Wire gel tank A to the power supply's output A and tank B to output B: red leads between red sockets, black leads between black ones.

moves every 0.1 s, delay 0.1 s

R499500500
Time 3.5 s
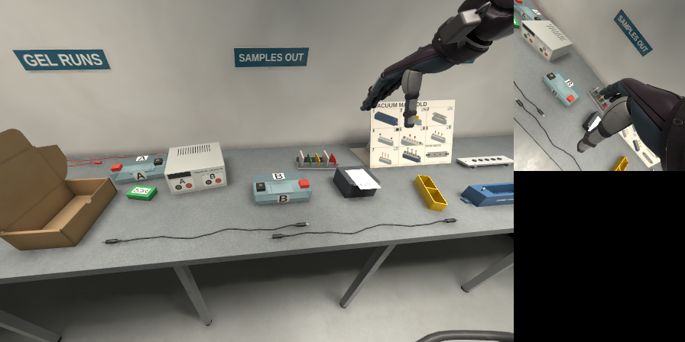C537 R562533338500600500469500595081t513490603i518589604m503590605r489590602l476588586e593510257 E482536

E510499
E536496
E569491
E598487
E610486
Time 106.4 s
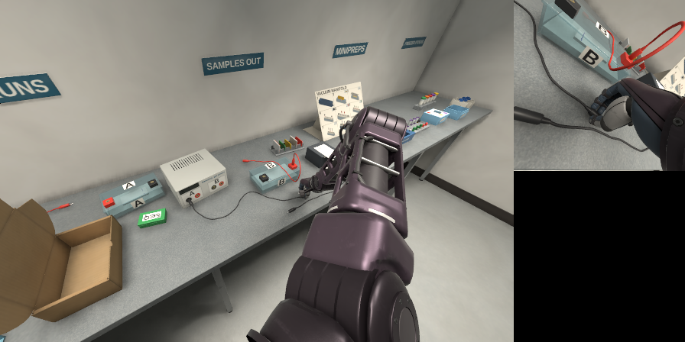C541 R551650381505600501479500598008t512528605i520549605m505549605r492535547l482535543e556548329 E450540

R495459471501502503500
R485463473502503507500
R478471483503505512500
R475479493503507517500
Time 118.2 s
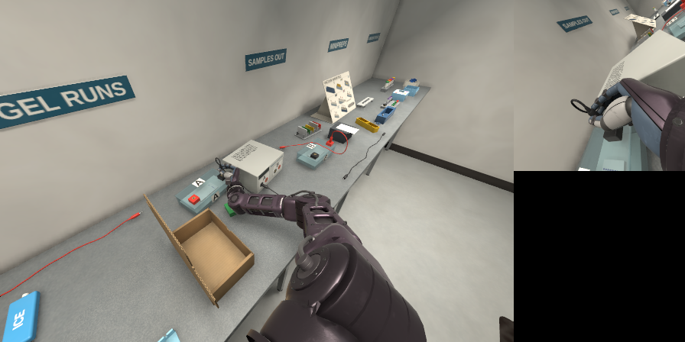C541 R463626398420503560560499580008t512527605i519548605m506548605r492536547l482535542e536602323 E450540

hold
hold
R501499499
hold
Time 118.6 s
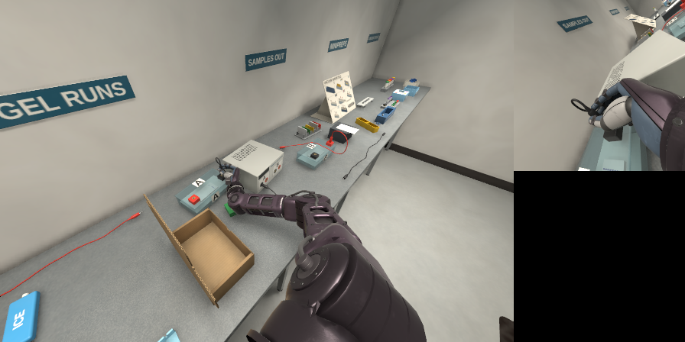C541 R463626398420503560560499580008t512527605i519548605m506548605r492536547l482535542e536602323 E450540

hold
R500499498
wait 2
R499501499
R498502498
R498504498i500494498
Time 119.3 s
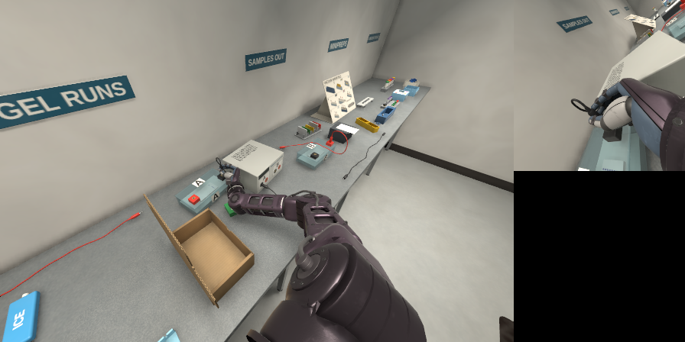C541 R463626398420503560560499580008t512527605i519548605m506548605r492536547l482535542e536602323 E450540

R499504498
R500506499
R500506499
hold
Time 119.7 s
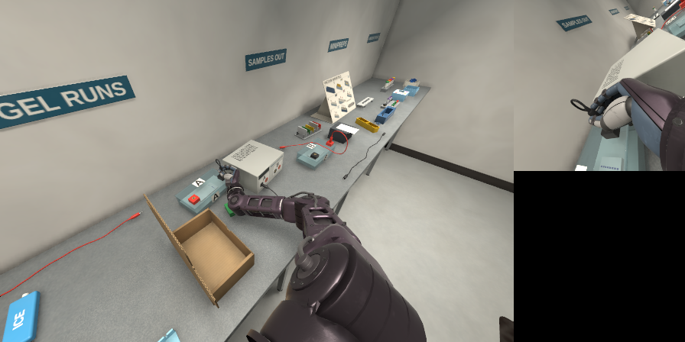C541 R463628398420503560560499580008t512527605i520548605m506548605r492536547l482535542e535603322 E450540

hold
hold
hold
hold
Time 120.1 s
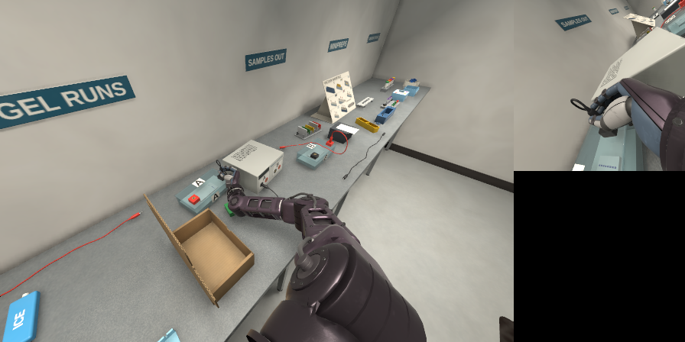C541 R463629398420503560560499580008t512528605i521548605m506548605r492536547l482535542e535604322 E450540

R500503499t502521492i497490496m499492496l500500501
R500505499t504529487i497486494m498487494
R500507500t504529486
R499507500t504529486i497485493m499487493
R499505500t503529486
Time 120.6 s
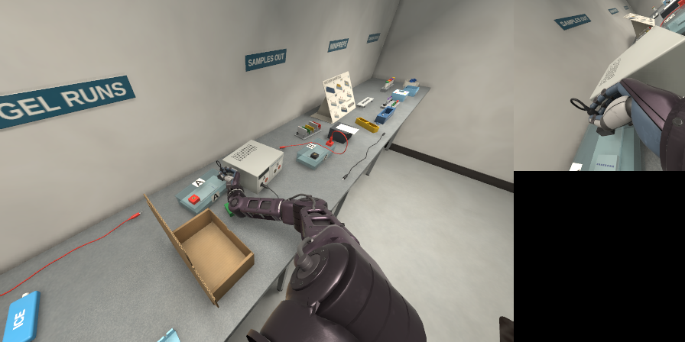C541 R463631398420503560560499580006t514529605i522548605m503547605r492536547l481535543e534604322 E450540

R499504499m502488494
hold
hold
hold
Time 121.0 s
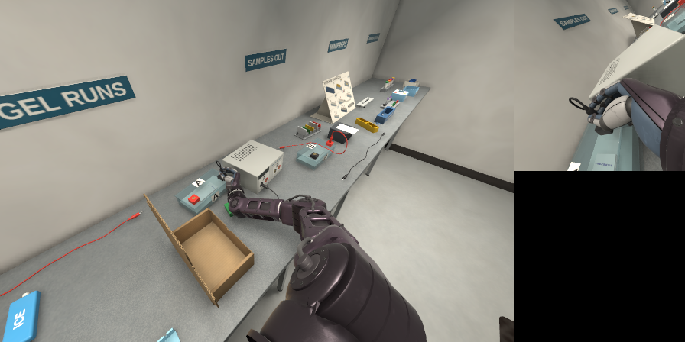C541 R463632398420503560560499580006t515528605i524547605m505547605r492536547l481535543e534605322 E450540

R499500500t499523491i494488495m499491496
R499498500t499508498i497496499m500497499
Rt500499500i501501500m500501500
Rt500497500i502503500m500503500
Rt500496499i502505499m500505499
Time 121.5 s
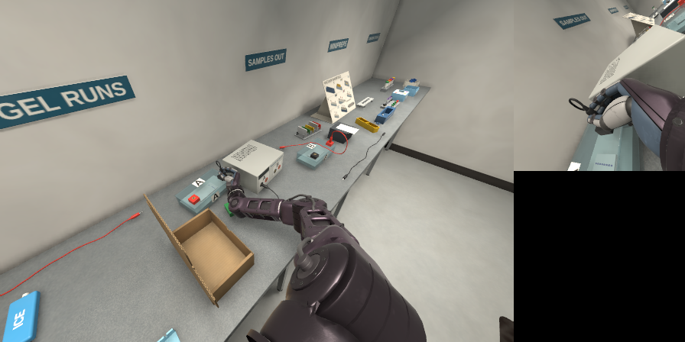C541 R463631398420503560560499580009t515527605i523548605m505548605r492536547l481535543e534604322 E450540

R499498499t499495499i499507500m500507500r500500503l500499503
R499495499t498497499i497505500m500505500r500499503
R499492500t498499500m500502501r500498506l501498504
R500489500t498501500i497500500r500499504l500500502
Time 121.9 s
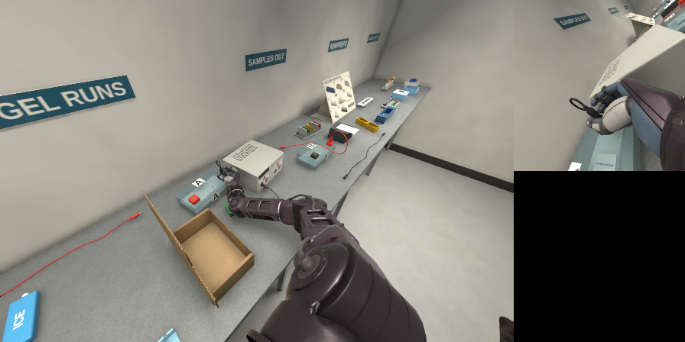C541 R463631398420503560560499580020t514522604i523555605m505555605r492535549l481534545e534604321 E450540

R500490500l500500501
R499493499r500500502l500500501
Rr500500502l501499503
hold
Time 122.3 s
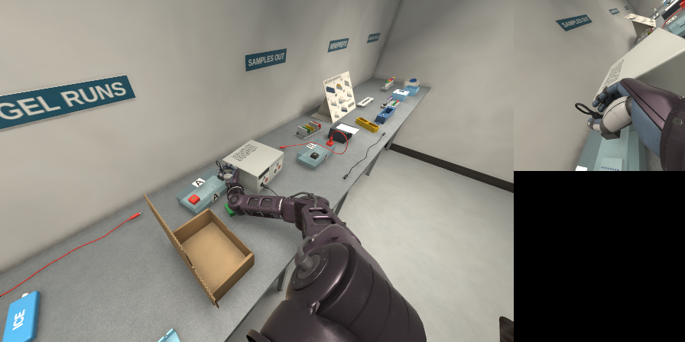C541 R462628398420503560560499580020t513523604i520555605m505555605r492534554l481534548e535603322 E450540

R500499499t500504500i500496500m500495500r500500501
hold
Rt500504500i500495500m500494500
Rt500504500i500495500m500494500
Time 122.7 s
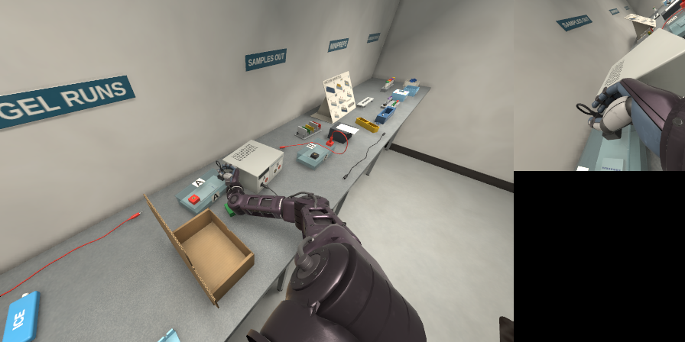C541 R462628398420503560560499580014t513526604i520552605m505552606r492534555l482533550e535603322 E450540

Rt500504500i500495500m500494500
Rt500499500i500495500m500500499
Ri499495500
Rt500503499i499498500m500496498
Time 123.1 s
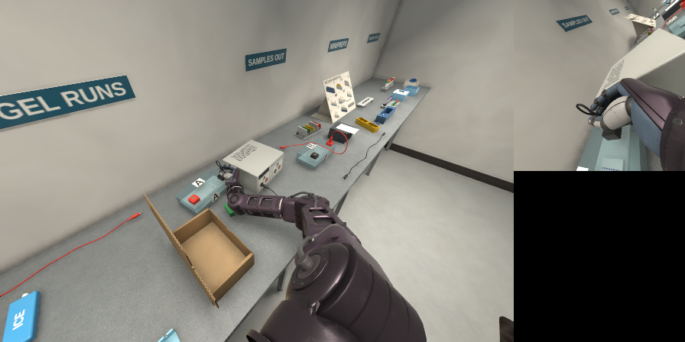C541 R462628398420503560560499580008t513527605i520547605m505548607r492534555l482533550e535603322 E450540

Rt501511497i499497498m500492498r500500499l500500499
Rt501516495i499495497m499490497r500500497l500500498
Rt502520493i498493496m499489495l501500498
Rl501500498
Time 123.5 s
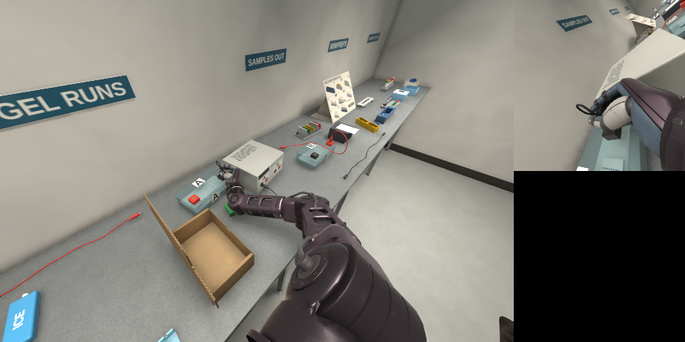C541 R462627398420503560560499580005t513528604i520544605m506547606r492534554l482533549e535603322 E450540

Rr500500498l501500498
Rr500500498l500500498
Rt500518493r500500498l500500498
R500502499
R500504499t500519492i499493497m498489494r500500498l500500498
R500505499t500520492i499492497m498488494r500500498
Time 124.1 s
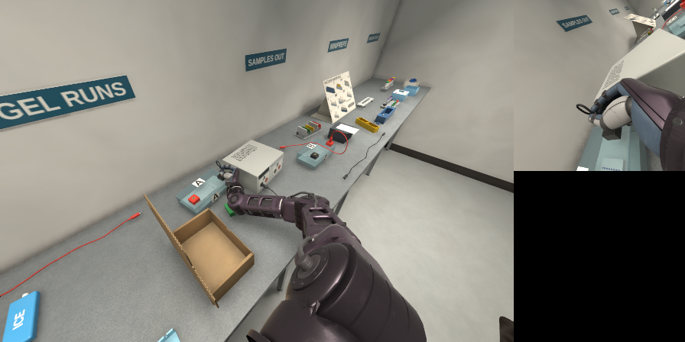C541 R462627398420503560560499580003t515530604i519544604m506547606r492534551l482533546e535603322 E450540

R499506500t500522490i498491496m499487493r500501498l500501498
R498507500t500523490i498490496m500486493
R498507500
R498508499r499501499l500501499
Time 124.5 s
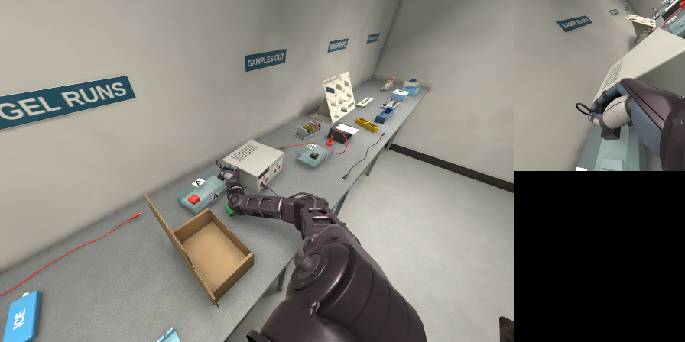C541 R462628399420502560560499580002t516531604i519544605m504547606r492535548l482534544e534604323 E450540

R498508500t499523489
R497509500499500499500
R497510500
hold
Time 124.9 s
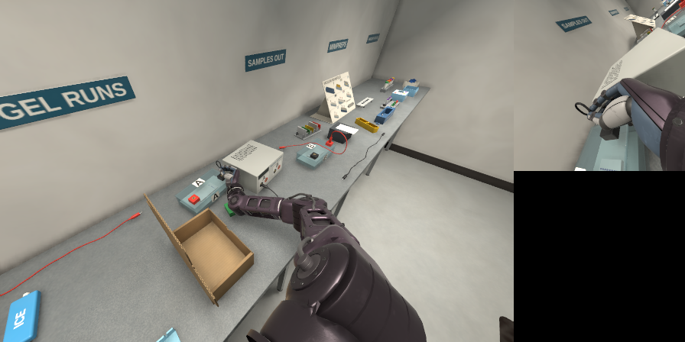C541 R462629399420502560560499580002t518531604i521545605m502547606r491535547l482535543e534604323 E450540

R498509501
R498509500
R498509499
R497508499
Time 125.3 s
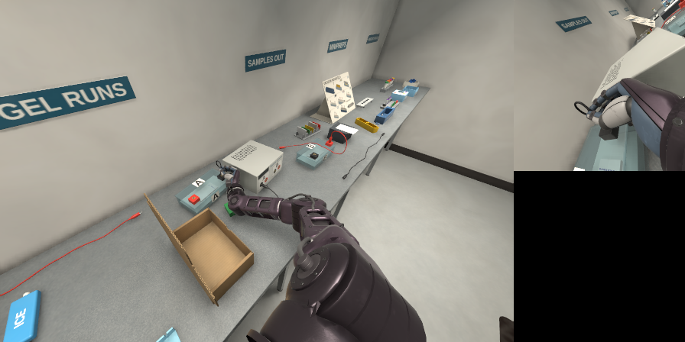C541 R463629400420502560560498580001t520531604i521545605m502546606r491535547l482535543e533604323 E450540

R496508499
hold
R496508500
hold
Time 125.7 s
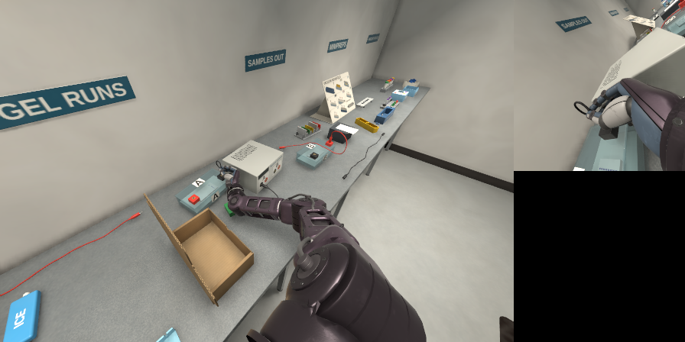C541 R462629400420502560560498580001t520532604i521545605m502546606r491535547l482535543e533604323 E450540

R497508500
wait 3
Rt496523489i496488494m502486492r500501499
R498508500
hold
R498507499
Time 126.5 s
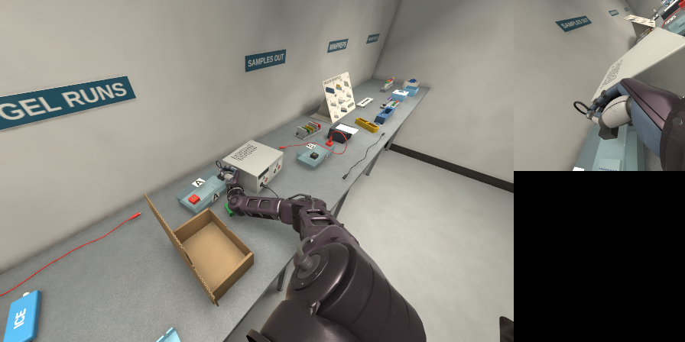C541 R462630400420502560560498580001t521531604i521545605m505546606r491536547l482535543e533605323 E450540

R496506498
hold
R495506500
hold
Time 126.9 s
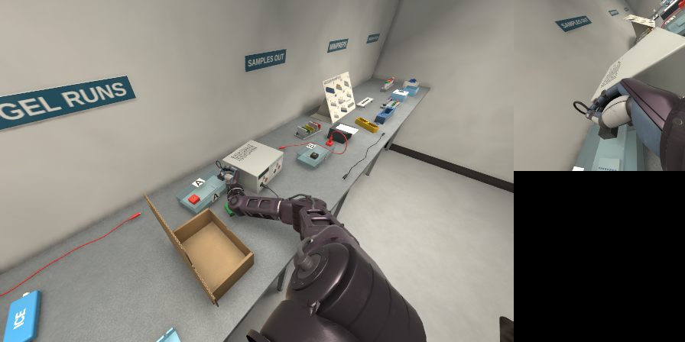C541 R462630399420502560560498580002t521531604i521545605m506547606r491536547l482535543e533604322 E450540

hold
R497506500
hold
hold
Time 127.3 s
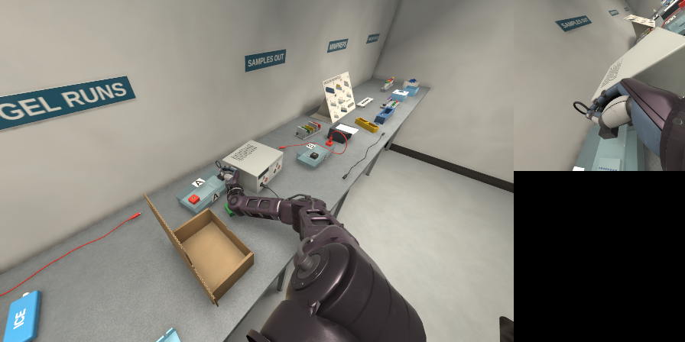C541 R462630399420502560560498580002t521531604i521545605m506546606r491536547l482535543e533605323 E450540

hold
R498507500t495525488m498485492
hold
Ri496487495
R498507499m496485492
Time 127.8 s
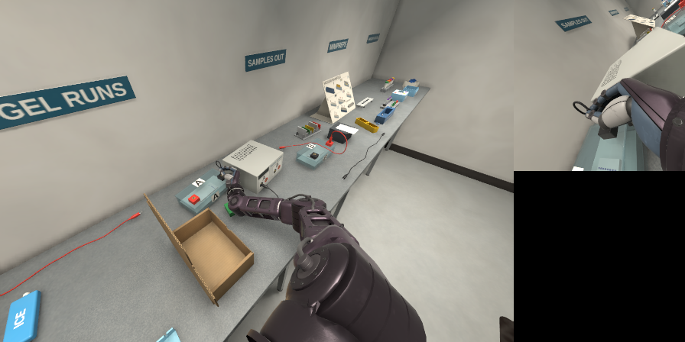C541 R463630399420502560560498580001t522531604i521545605m508546606r491536547l482535543e533605322 E450540

R497507499
R496507499
R495507500
hold
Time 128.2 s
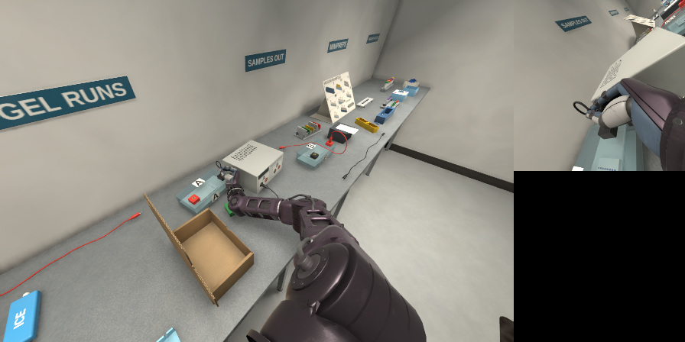C541 R462630399420502560560498580001t521532604i520545606m506547606r491536547l482535543e533605322 E450540

hold
R497506500
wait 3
R497507501t496527487i497486493m498483491
R498507501
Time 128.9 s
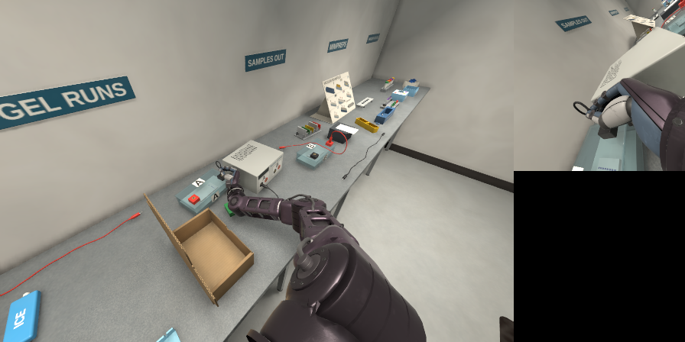C541 R462630399420502560560498580001t521532604i520545606m506547606r491536547l482535543e533605322 E450540

R498507500
R497506499
R496506498
R495506499
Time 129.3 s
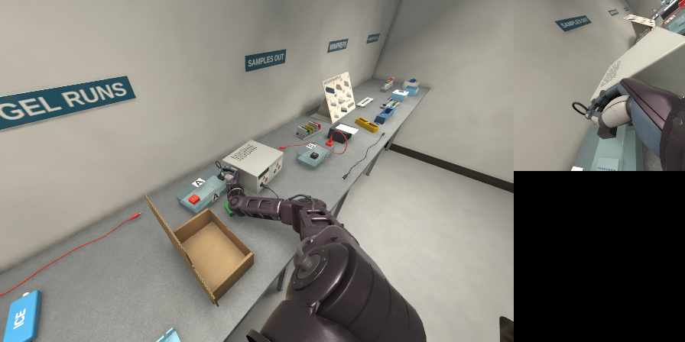C541 R463630399420502560560498580001t522531604i523542604m505546606r491536547l482535543e533605322 E450540

R495506500
R495506501
R496506500
R497506500
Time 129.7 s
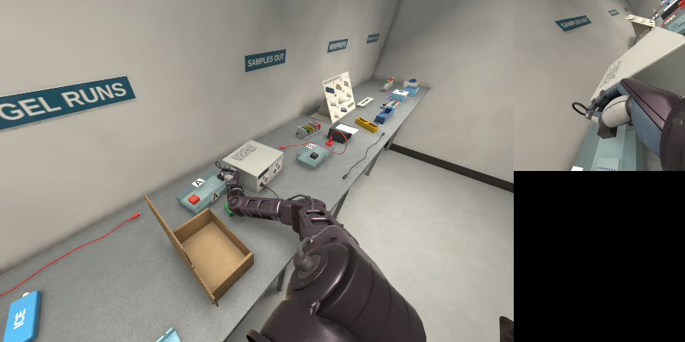C541 R462630400420502560560498580001t522531604i523542604m505546606r491536547l482535543e533605322 E450540

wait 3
Rt495530485m498483490
R497507501
R497507500
R497507499i493488495
R496507499
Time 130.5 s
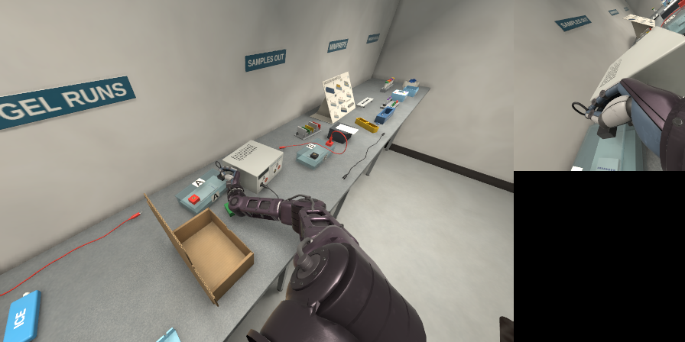C541 R463630400420502560560498580000t522531604i523542604m507545606r491536547l482535543e533605322 E450540

R495507499
R495506500
R495506501t493524490i494490496m497485492
Rt492517494i494493497m498488494r500500501l500500501
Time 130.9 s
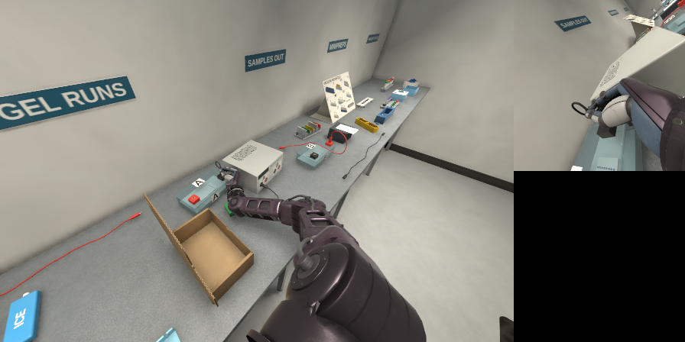C541 R462630399420502560560498580000t523533604i523542605m507546606r491536547l482535543e533605322 E450540

R496507501
Rt492515494i496491496m496487493r500499502l501499502
R495507501t493517493i497490496m496486493
Rt493518492i497489496
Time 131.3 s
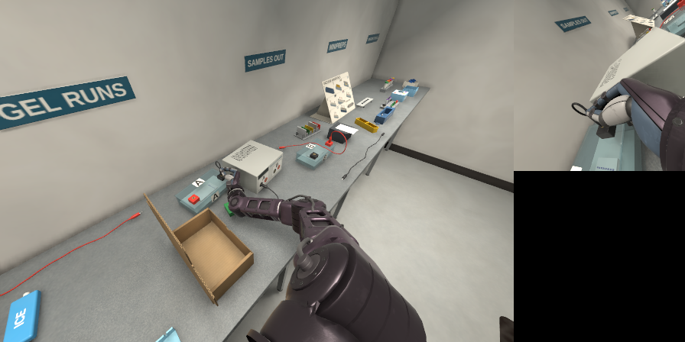C541 R463630399420502560560498580000t523534604i520544606m508546607r491536548l482535543e533605323 E450540

hold
R494507501t492514494i498492496m502490495
Rt492515494i498491496m502489495
Rt492514495i498492497m502490495
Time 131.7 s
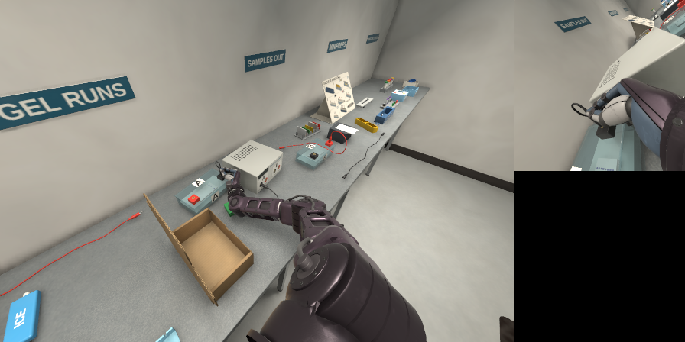C541 R463630399420502560560498580000t523534604i520543606m503544606r491535549l482534545e533605322 E450540

R494504501t491508498i498495499m501493497r500500501l500500501
R494498501t490507498i498496498r500500502l500500502
R494495501t491505499i499498499m499495498e501494505
Rt493497500i501506501m500504499r500500502l500499502
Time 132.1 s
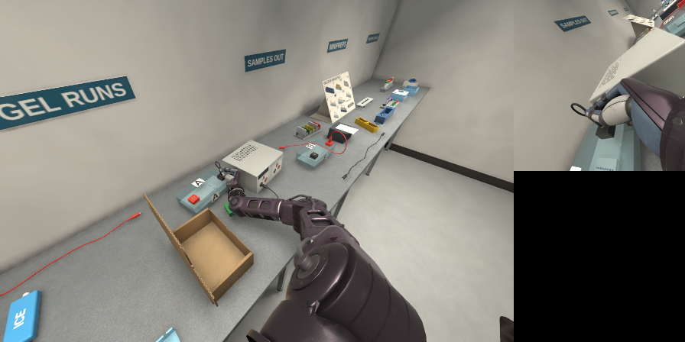C541 R463630399420502560560498580000t523533604i520543606m505544606r492535550l482534545e533605322 E450540

Rt492490500i501514501m500513500r500500503l501499502
Rt493487500i501519501m500515500r500500502l501499502
Rt493486500m500511500r500500502
Rt497493500i499507499l500500501
